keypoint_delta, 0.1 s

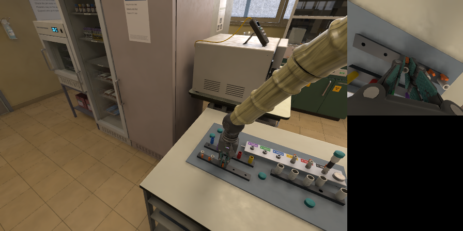R 243 625 528, 0 100 0, -92 0 39, 12. Base. Camera 672, 0 56 83, 100 0 0

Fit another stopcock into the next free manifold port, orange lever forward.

R500500500490500504511500495 B500500500
